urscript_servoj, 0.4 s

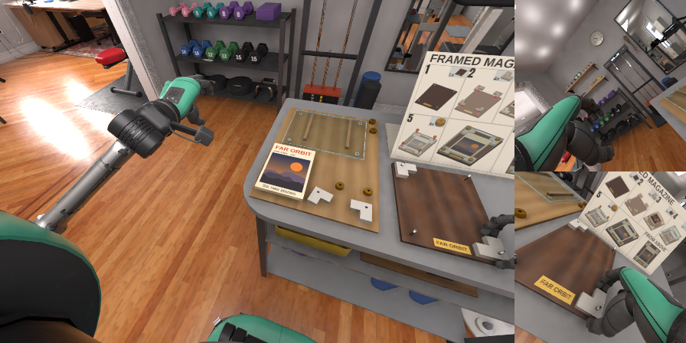R joints -9 54 11 114 48 -59 15, 461 -387 826, 2 4 -100, 100 1 2, 58, tips 15 11 124, 24 82 125, 6 84 125, -10 39 64, -22 39 59. L joints -3 47 8 135 5 -51 41, 523 319 1013, 66 13 -74, -74 -3 -67, 57, tips 15 -11 124, 24 -83 125, 6 -83 126, -10 -40 66, -22 -39 60. Torso joints 247. Base. Head 19 42. Camera 130 28 1296, 61 25 -75, 33 -94 -4
servoj([-0.1500, 0.9339, 0.1892, 1.9852, 0.8311, -1.0348, 0.2584]) # right
rq_move(102) # right
set_thumb([0.015, 0.011, 0.124]) # right
set_index([0.024, 0.082, 0.125]) # right
set_middle([0.006, 0.084, 0.125]) # right
set_ring([-0.010, 0.039, 0.064]) # right
set_little([-0.022, 0.039, 0.059]) # right
servoj([-0.0529, 0.8243, 0.1327, 2.3563, 0.0833, -0.8868, 0.7091]) # left
rq_move(104) # left
set_thumb([0.015, -0.011, 0.124]) # left
set_index([0.024, -0.083, 0.125]) # left
set_middle([0.006, -0.083, 0.126]) # left
set_ring([-0.010, -0.040, 0.066]) # left
set_little([-0.022, -0.039, 0.060]) # left
set_torso([0.247])
set_base([0.000, 0.000, 0.0000])
set_head([0.3397, 0.7385])

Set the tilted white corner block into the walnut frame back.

servoj([-0.1338, 0.9595, 0.2194, 2.0337, 0.8511, -1.1035, 0.2983]) # right
rq_move(100) # right
set_middle([0.006, 0.085, 0.126]) # right
set_ring([-0.010, 0.040, 0.065]) # right
set_little([-0.021, 0.040, 0.059]) # right
servoj([-0.0544, 0.8244, 0.1344, 2.3567, 0.0840, -0.8862, 0.7091]) # left
set_middle([0.006, -0.084, 0.126]) # left
set_base([0.000, 0.000, 0.0003])
set_head([0.3398, 0.7367])
